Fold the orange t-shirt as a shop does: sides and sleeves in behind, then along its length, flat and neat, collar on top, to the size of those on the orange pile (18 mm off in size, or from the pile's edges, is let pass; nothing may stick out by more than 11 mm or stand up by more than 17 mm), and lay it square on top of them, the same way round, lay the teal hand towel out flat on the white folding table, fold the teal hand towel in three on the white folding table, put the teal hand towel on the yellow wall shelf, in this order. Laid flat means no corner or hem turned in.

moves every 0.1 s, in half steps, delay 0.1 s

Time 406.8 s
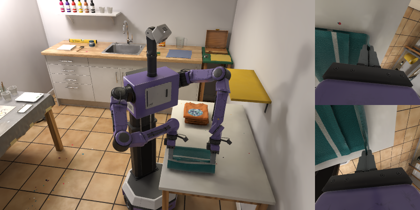C532 R524754499495595470486469406004e457694469 L588754488495595469486469406007e601637558

R506478532 L504478532494500500500e502470527
R507480527494500502500 L505482528e501474523
R505486522 L503486522496500501500e499480517
R503490516496500501500 L503490516e500486513
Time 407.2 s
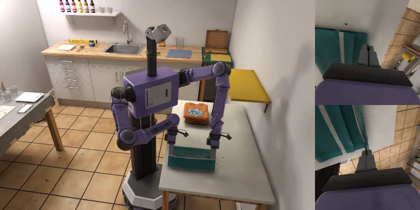C532 R525751504495594466486466407004e463692470 L589751494495594466486465407007e602632562

L501494508498500501500
hold
hold
hold
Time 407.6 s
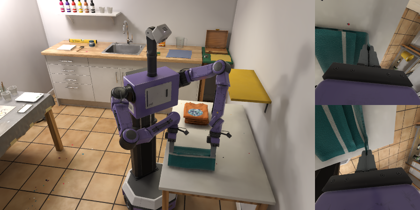C532 R525749506494593465486464408004e466692470 L589749495494593465486464408007e602630563

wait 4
R499500498 L502500499
R501500497 L503500497 B498500500
R504500494 L504500494 B496500500
R506500492 L506500492 B495500500
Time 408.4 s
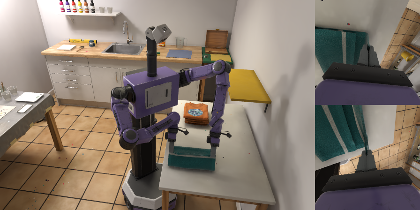C532 R525749506494593465486464408004e465692470 L590749495494593465486464408007e602630564

R507498489 L507498489 B494500500
R509498482 L511498482 B492500500
R512500479 L512500479 B490500500
R513500477 L514500479 B489500500
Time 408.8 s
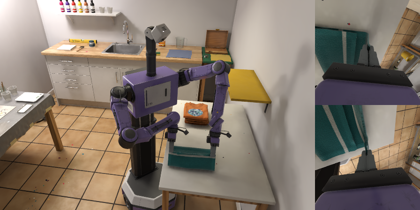C532 R525749506494593465486464408004e464691472 L589749496494593465486464408007e602632566

R515500476 L515498476 B487500500
R519500473 L519498473 B486500500
R520500470 L519500469 B485500500
R521498468 L521500468 B485500500
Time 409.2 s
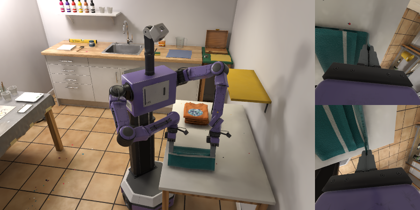C532 R525749507494593465486464408004e461691476 L589749496494593465486464408007e601635571

R521500466 L521500466 B484500500
R522500464 L522500465 B483500499
R522500464 L522498464 B483500499
R522498464 L524498463 B482500500
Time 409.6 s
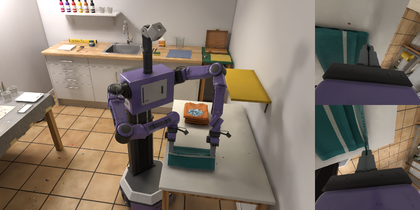C532 R525749507494593465486464408004e457690481 L589749496494593465486465408007e600640576

R524498463 L524498463 B482500500
R524500463 L524500463 B482500500
R524498463 L524500463 B483500500
R524500463 L524500463 B483500500
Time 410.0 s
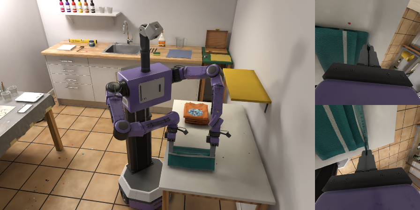C532 R524749507494593465486464408004e454690487 L589749496494593465486464408007e596645580

R522500464e503504503 L522500464 B484500500
R521500466 L521500466 B484500500
R519500469 L519500469 B485500500
R519500469 L520500470 B486500500
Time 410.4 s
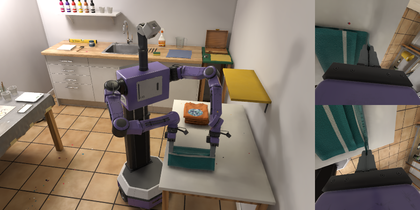C532 R525749507494593465486464408004e451690493 L589749496494593465486464408007e593649584

R519498473 L518498471 B487500500
R517500474 L517500474 B488500500
R513500477 L515500476 B490500500
R512500479 L513500481 B491500500
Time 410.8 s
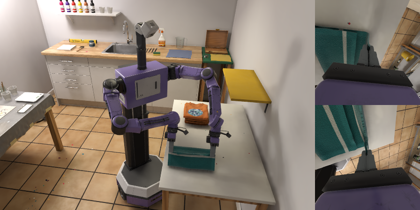C532 R525749507494593465486464408004e449690498 L589749496494593465486464408007e589653586

R509500482 L511500482 B493500500
R508500487 L508500487 B494500500
R506498492 L507500489 B496500500
R504500492
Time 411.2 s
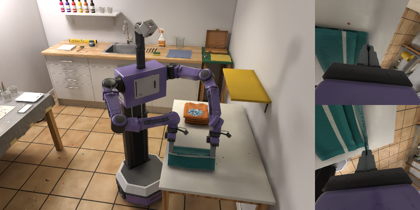C532 R525749506494593465486464408004e448689501 L589749496494593465486464408007e586655587

hold
R501500497
hold
hold
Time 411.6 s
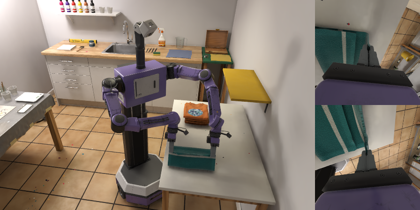C532 R525749506494593465486464408004e448689502 L589749495494593465486464408007e586656587

hold
R501500504 L501500504
R500502506 L502502506498500501500
R502504514498500501500 L502504512
R504506520496500501500 L502508518496500501500
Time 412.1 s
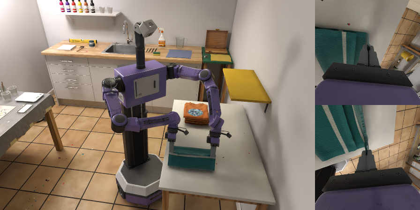C532 R525749506494593465486464408004e448689502 L590750496494593464486464408007e586656587

R507506527494500500500 L504510524494500500500
R507508534492500501500 L505512530492500501500
R508508539492500501500 L506514532492500501500
R507510542492500501500 L507514535492500501500
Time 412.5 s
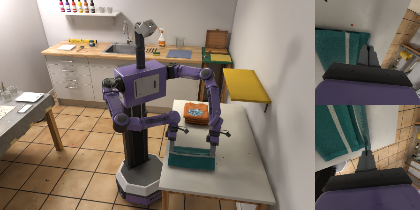C532 R526751511494592462486461409004e451690503 L590751500494592461486461409007e588655590

R509510541492500501500 L507516535492500501500
R509512541490500501500 L507514535492500501500
R509512541490500501500 L505516536492500502500
R508512539490500501500 L505516536492500502500
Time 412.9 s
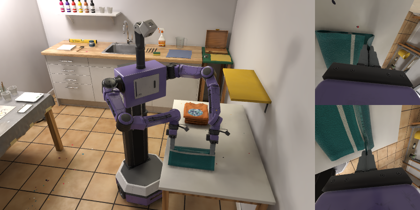C532 R528752517493590457486457411004e455690505 L591754505494590457486457411007e591654595

R508514539492500501500 L505518536490500503500
R507516540492500502500 L505518534490500501500
R507520540492500501500 L507520534492500501500
R507520540492500501500 L504520532492500501500
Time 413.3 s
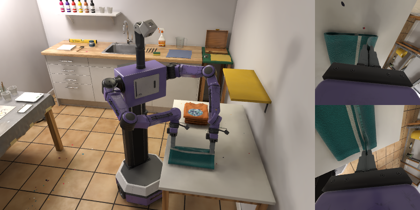C532 R529755524493588453487452413004e461691508 L592757511493588453487452413007e594654600

R506522538492500501500 L507520534492500501500
R507522535492500501500 L506520532492500502500
R505524536492500502500 L507520534492500502500
R508524537492500502500 L506522532492500502500
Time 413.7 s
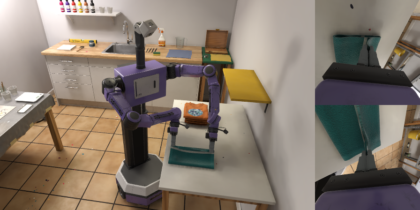C532 R530758530492586449487448415004e465692512 L593760516492586449487448415007e596654604

R505524536492500502500 L504522532492500501500
R507522534492500501500 L504520530492500501500
R505518530 L504516526
R504514526496500499500 L503514522496500501500
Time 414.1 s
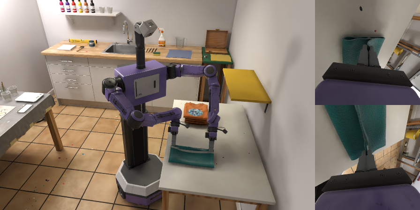C532 R531762536491583445487445418004e470694517 L594763521492583445487445418007e598656608

R502512520496500499500 L504510518496500501500
R502508514 L502508512
R501506508
hold
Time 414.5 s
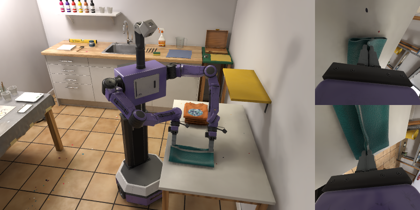C532 R532764539492582443487443419004e473695520 L595765524491582444488443419007e599658612

hold
hold
L501502502
R499502503 L500504506
R500506506498500501500 L502506512498500501500
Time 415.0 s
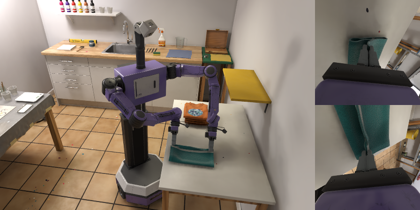C532 R532764539492582443487443419004e473695521 L595765524491582444488443419007e599658612

R499510509 L501510516
R499512511496500501500 L502510518496500499500
R499514509 L502512518
R499512509 L501510516
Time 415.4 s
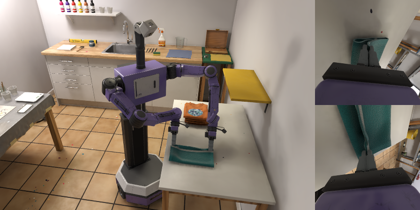C532 R532766540491581442488442420004e474696522 L595767527491581443488442420007e599659614

R500510506 L502508512
hold
hold
hold
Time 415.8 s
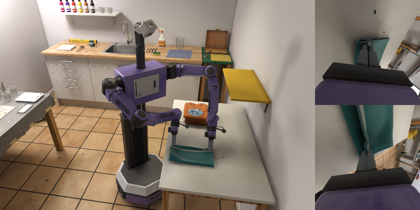C532 R532768541491581442488441420004e474697523 L595768529491581442487441420007e600659614

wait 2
R499498498498500501510 L499498498
R499496496498500501508 L499496496500498500507
R498494494 L498496494
R498494494500500500506 L498494494500500500507
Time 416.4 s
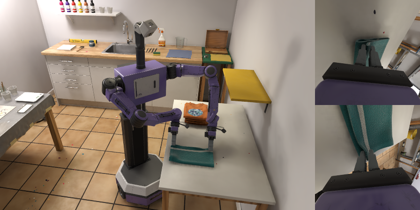C532 R532767541491581442488441420012e474697523 L595768528491581442488441420014e600659614

R498496492 L498496494
R498496494500500500506 L500494494500500500507
R498496494 L500496494
R498496494 L500494494
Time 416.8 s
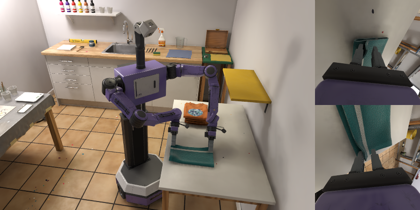C532 R531767540491581442488441420024e474696522 L595767527491581442488441420028e599658613

R499496496 L498496494
hold
hold
hold
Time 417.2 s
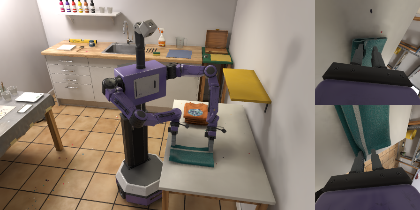C532 R531766539491581442488441420024e474695522 L595767527492581442488441420028e599658613

R501500504502500499500 L501498504
R501500508e496508501 L501498510502500499500
R502498514506500500500 L502498520504500499500
R503496522508500499500 L503496528506500500500
R505496528510500499500 L505494534508500499500
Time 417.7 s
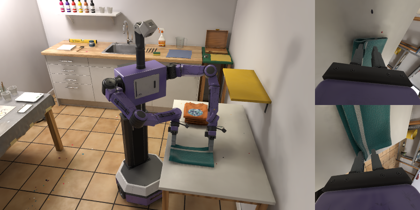C532 R532766540491581443488442420024e474696522 L595766528492581443488442419028e599657613

R505496534510500499500 L506494538510502499500
R505494534512500498500 L506492538512502498500
R504492532512500498503 L504492539514500498503
R505488528516500497500 L505488534516500497500
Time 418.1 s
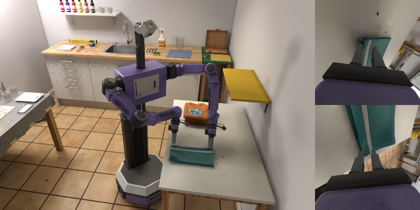C532 R532765545492585447487447416024e474697523 L596765534492584447487446417028e599654616

R504484524518500496503 L503482528518500498500
R502480518520500498500 L504478524522500497500
R501476515522500497500 L502474520522500497500
R502474512522500497500 L502474518524500496500
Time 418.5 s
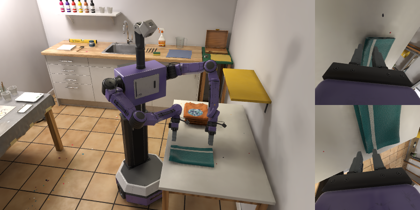C532 R533763550493589455487455412030e473698522 L597763539493589455487454412031e599649617

R501474510522500495504 L501476516522500497503
R501480508518500496500 L502478512518500496500
R500486506512500498500 L501484510512500498500
R501492504
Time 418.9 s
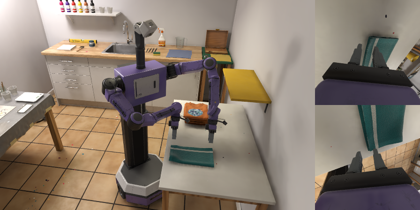C532 R533759551495594467486466407034e469699520 L597759541495594466486466407034e597644615

hold
R500498500502500499500 L500500500502500499500
hold
hold
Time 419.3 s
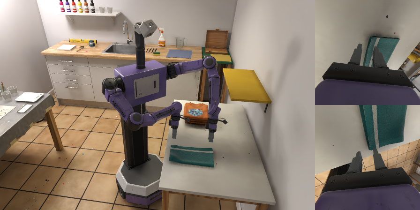C532 R533758552495595469486469406034e469699519 L597758542495595469486468406034e597643615

hold
R500500500
hold
hold
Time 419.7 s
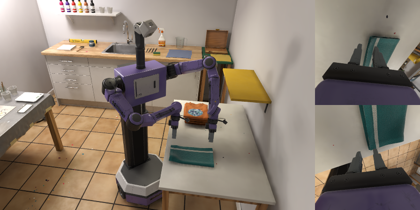C532 R533758552495595470486469406034e468699519 L597758542496595469486469406034e596643614

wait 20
R499502496 L499502496502500499500
R497506490504500501504 L497504490504500501505
R495510478508500499500 L496510480508500499500
R494516468512500498504 L496514468512500498504
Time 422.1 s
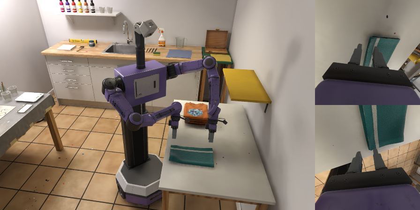C532 R533758551495595470486470406039e468699519 L597758542496595470486470406038e596643613

R492522463516500497500 L494522462516500497500
R492528461516500497500 L493526458518500498500
R493532465514500498500 L493530465516500499500
R495536472512500498500 L493534471512500498500
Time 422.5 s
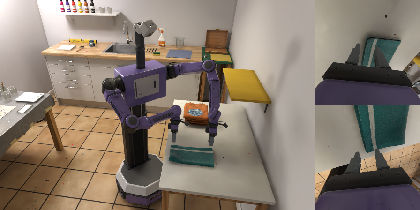C532 R532761546496597477486477404043e462702516 L597761536497597478485477404042e594646605

R496538482 L496538482
R498540492 L498540492
R499538498e490524514 L499536498
R500534500 L500532500500500500500
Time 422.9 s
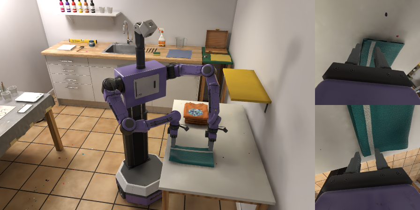C532 R532767542497598483485482403043e458706516 L596767533497599483485483403042e592651598

R500524500 L500524500
R500518500 L500518500
hold
L500504500
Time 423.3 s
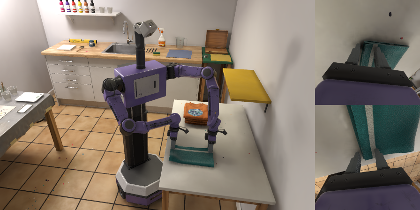C532 R532772542497598483485482403043e457709518 L596772533497599483485483403042e592654596

hold
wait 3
R500502500 L500502500
R500504500 L499504498
R499506498 L499506498
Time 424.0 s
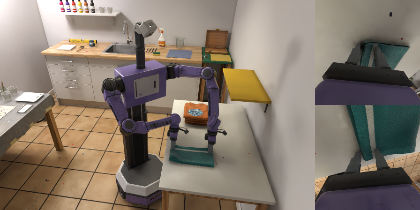C532 R532773542497598483485482403043e457709518 L596772533497599483485483403042e592654596

R499508498 L499508498
R499508498 L499508498
R499508498 L499508498
R499508498
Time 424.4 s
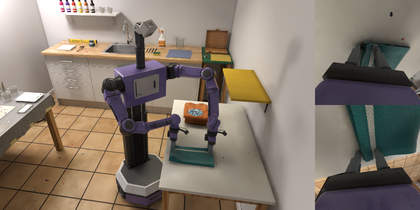C532 R532774542497598483485482403042e457709518 L596774532497599483485483403042e592655596

L500506500
hold
R499504498500500500495 L500504500500500500496
R499504496 L501504496
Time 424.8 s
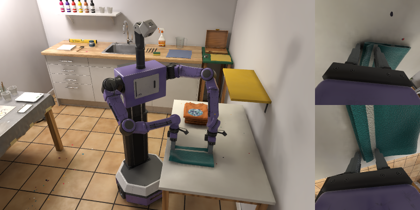C532 R532774542497598482485482403043e457709518 L596774532497598483485482403042e592656595

R498506492500500500492 L500506494502500499492
R499504490 L499506492
R499504490502500499490 L499506492502500499493
R498504488502500499490 L499504490
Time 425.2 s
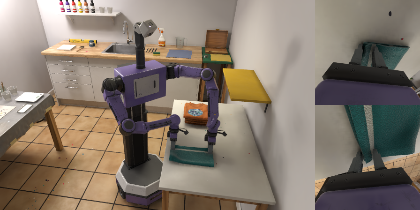C532 R531774541497598482485482403025e456709518 L595774531497598482485482403025e591656595

R499506490502500499495 L499506492501500502493
R498506488 L499506490
R498506488501500502492 L499508492501500502492
R498504486 L499506490
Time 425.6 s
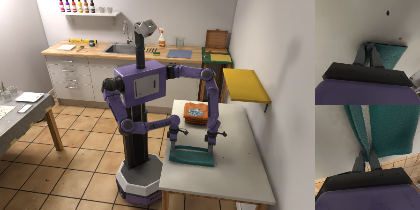C532 R531774540498598482485482403016e456709518 L595774530497598482485482403016e591657594

R498506486501500502492 L498506488502500499492
R498506486 L498506488
R498506488500500500493 L499506490502500499493
R499504490500500500493 L500506494500500500493
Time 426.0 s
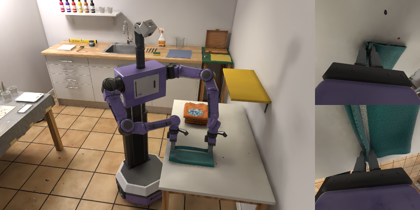C532 R531774539497598482486482403014e455709517 L595773529497598483485483403014e591657594

R500504494500500500493 L501506496500500500493
R500506494
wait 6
R499502496 L501504497
R498496494 L501498497
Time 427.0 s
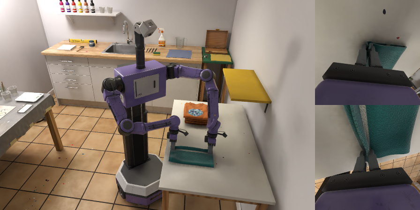C532 R531774538498598482486482403014e455709517 L595773528497598483485482403013e590657593

R500488494 L501488496
R499478492 L502478493
R499466492 L501468491500500500495
R499456490 L501460491498500501500
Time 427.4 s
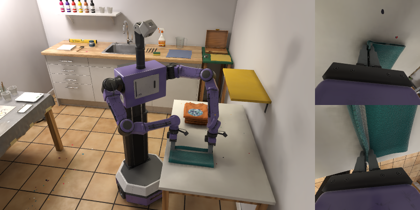C532 R531772537498598482485482403013e455708516 L595772527497598483485483403009e590656593

R499448490499502503500 L499450490
R498446488499502503495 L497448490
R498444486498502501495 L498444486498500501500
R496446480496500501495 L498446482496500501500
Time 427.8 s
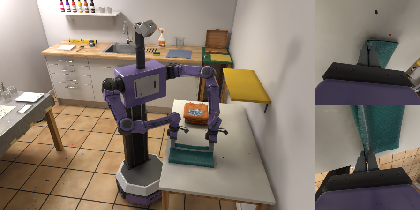C532 R531764536497598482485482403010e455704513 L595765526497598482485482403008e590651595

R495446477496500501500 L496444476
R495444472494500502500 L495444470494500502500
R495444466494500502500 L495444466494500500500
R494444462492500502500 L494444462492500501500
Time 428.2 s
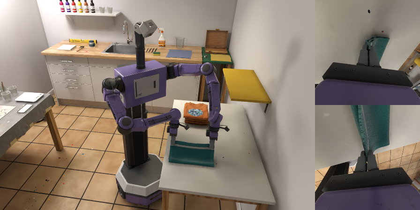C532 R530756532497598480485480403009e455698509 L594756523496598480485480403008e590646596

R493444460492500502500 L495444459492500501500
R493442460492500502500e494464481 L495442459492498501500
R493440460492498501500 L495440464490498501500
R493438460490496501500 L493438466488496502500
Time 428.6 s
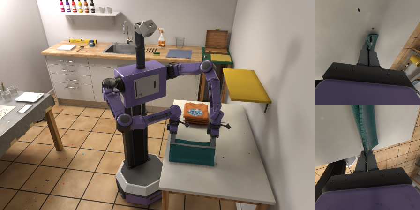C532 R529746526496597476485476404009e455691505 L593747516496597476486476404008e589643597

R492434461486494502500 L493434471486496502500
R490430461484494503500 L493430477484492503500
R489426459482492502500 L492424482482490502500
R489422459482490502500 L493422485482488502500
